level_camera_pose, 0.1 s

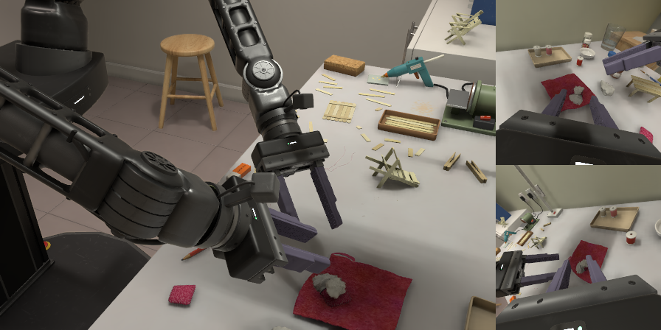R 83 431 460, 70 61 37, 26 26 -93, 36. L 105 476 560, 31 56 -77, -93 0 -37, 54. Camera 1313, 0 55 84, 100 0 0
R521608365570561537526526407036 L526619390531556423407500463054

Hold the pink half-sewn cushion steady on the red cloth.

L525614392530556423407500463054
